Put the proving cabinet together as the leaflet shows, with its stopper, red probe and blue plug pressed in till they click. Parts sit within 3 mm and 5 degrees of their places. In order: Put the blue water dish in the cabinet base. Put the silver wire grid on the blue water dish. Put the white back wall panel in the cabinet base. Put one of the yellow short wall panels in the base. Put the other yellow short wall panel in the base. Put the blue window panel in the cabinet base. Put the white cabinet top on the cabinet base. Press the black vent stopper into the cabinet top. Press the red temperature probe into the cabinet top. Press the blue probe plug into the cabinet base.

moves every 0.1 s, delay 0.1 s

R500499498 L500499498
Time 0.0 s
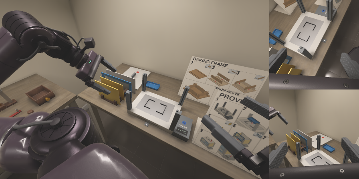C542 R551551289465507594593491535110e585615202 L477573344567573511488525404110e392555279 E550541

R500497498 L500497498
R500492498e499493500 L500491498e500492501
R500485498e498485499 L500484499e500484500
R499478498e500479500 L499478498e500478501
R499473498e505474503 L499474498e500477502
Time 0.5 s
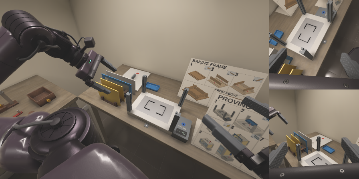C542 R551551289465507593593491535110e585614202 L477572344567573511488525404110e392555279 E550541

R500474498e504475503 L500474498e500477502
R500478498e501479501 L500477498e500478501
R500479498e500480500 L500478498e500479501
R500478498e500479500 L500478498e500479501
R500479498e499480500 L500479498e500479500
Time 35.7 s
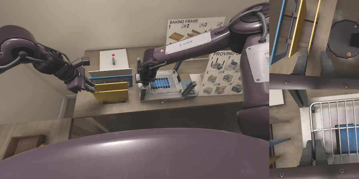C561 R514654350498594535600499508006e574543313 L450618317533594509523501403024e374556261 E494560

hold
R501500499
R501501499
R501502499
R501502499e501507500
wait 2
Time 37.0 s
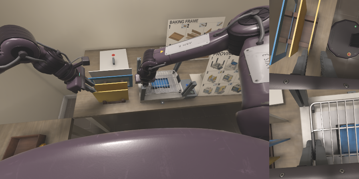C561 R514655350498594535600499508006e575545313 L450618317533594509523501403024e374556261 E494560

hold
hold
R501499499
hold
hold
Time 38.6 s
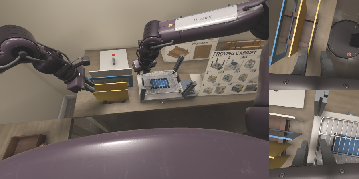C561 R509628352491596528592497539025e578529309 L450618317533594509523501403024e374556261 E494560

R490490503498483499500
R491492503498483500500
R491494503498483500500
R490496502498483500500
R490496503499483501500
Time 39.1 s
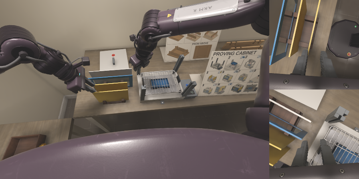C561 R503625354484597520575499567025e575527310 L450618317533594509523501403024e374556261 E494560

R491495503499483501500
R491495503499483501500
R491496503500483501500
R491496503500483502500
R491495502500483502500
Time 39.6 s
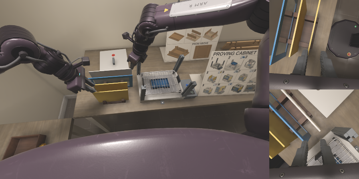C561 R497622357476596511546501589025e572526310 L450618317533594509523501403024e374556261 E494560

R491495503500483502500
R490495503500483503500
R490495503501483503500
R491495503501483503500
R491495503501483503500
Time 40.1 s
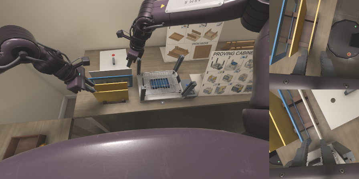C561 R491620359470595504518502598025e568526311 L450618317533594509523501403024e374556261 E494560

R491495502502484504500
R491495502502485504500
R494496502501488503500
R496497501501491502500
hold
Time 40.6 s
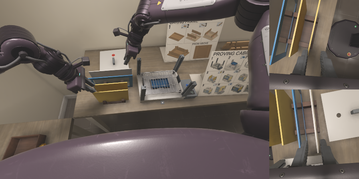C561 R487618361464593498492499600025e565526311 L450618317533594509523501403024e374556261 E494560

R501499499500499501500
hold
hold
R494505498
R485512498501500500500
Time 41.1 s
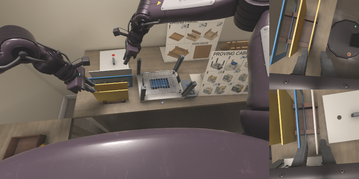C561 R485619361464593498492499600025e564527312 L450618317533594509523501403024e374556261 E494560

R475519497
R469524498501500500500
R469527497502500500500
R473526497
R481525498
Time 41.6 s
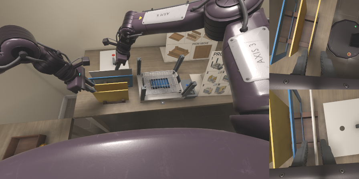C561 R470632360464593499491498600025e550536314 L450618317533594509523501403024e375556261 E494560

R488525498
R492522498
R493518499
R496513499
R497509498
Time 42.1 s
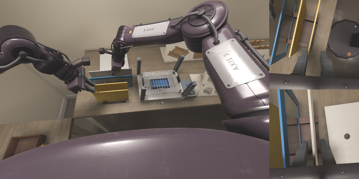C561 R464644360464593499491497600025e543544315 L450618317533594509523501403024e374556261 E494560

hold
R501500499
R502499499500500500475
hold
hold
hold
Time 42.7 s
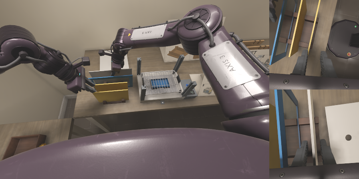C561 R464645360464593499491497600016e542545315 L450618317533594509523501403024e374556261 E494560

hold
hold
hold
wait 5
R502487497
R502473497
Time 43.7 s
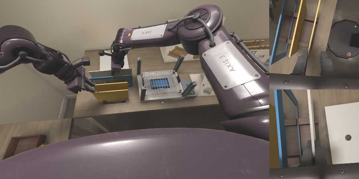C561 R464643360464593500491497600004e543544315 L450618317533594509523501403024e375556261 E494560

R502458497
R502449496
R504444497e506467493
R505444499
R506445500
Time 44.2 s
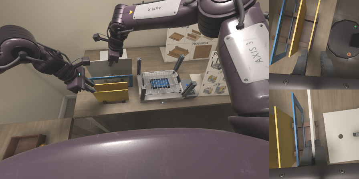C561 R465616359464593500491497600004e548527312 L450618317533594509523501403024e374556261 E494560

R507446500
R512447501
R518452501
R534469503
R548487504
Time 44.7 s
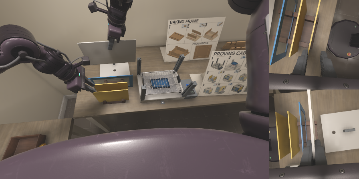C561 R474592360464593500491497600004e557514307 L450618317533594509523501403024e375556261 E494560

R556497506499500500500
R557498507
R555498506499500500500
R554498505
R554499505
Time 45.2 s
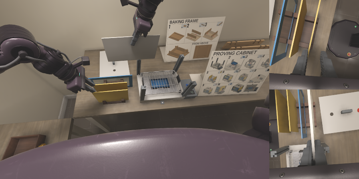C561 R506591364464593498491498600004e575511302 L450618317533594509523501403024e374556261 E494560

R554499505499500499500e524505495
R554498506e522511498
R552499506e520513499
R542500504499501500500e513510499
R528499502e506506500
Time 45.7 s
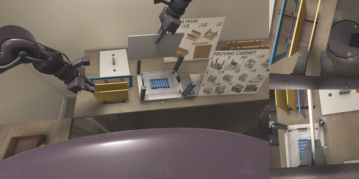C561 R532591367464593497492500600004e588516298 L450618317533594509523501403024e374556261 E494560

R513498500e500503502
R503498499
hold
hold
hold
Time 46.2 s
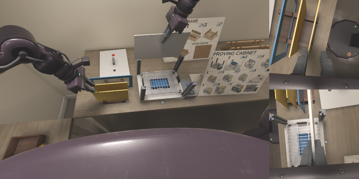C561 R534591368464593497492500600004e590517298 L450618317533594509523501403024e374556261 E494560

hold
hold
hold
hold
R507502507
R516505516500500499500
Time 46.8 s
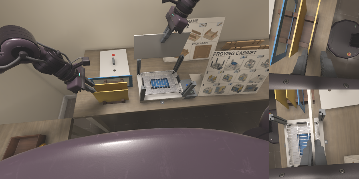C561 R534591368464593497492500600004e589517299 L450618317533594509523501403024e374556261 E494560

R520508521
R519511520500499499500
R513513512
R506513504
R502511499
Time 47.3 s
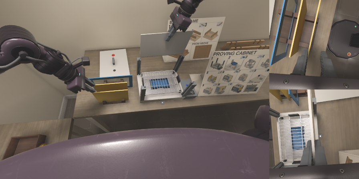C561 R543597377466594496491501600004e584520303 L450618317533594509523501403024e374556260 E494560

R500508497
R497504497
R496501498
R498501498500500501500
R501502498500500503500
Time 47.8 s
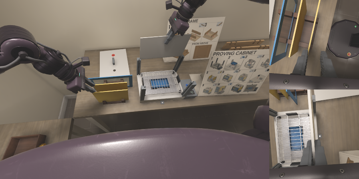C561 R542600378466594497491500600004e584521304 L450618317533594509523501403024e374556261 E494560

R503502498
R503500498
hold
hold
hold
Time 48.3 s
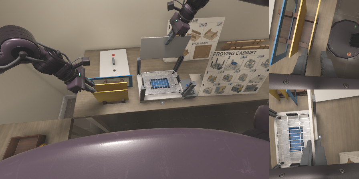C561 R543601378463593497491500600004e586522303 L450618317533594509523501403024e374556261 E494560

hold
R501509499
R501519498
R500529498
R500535498
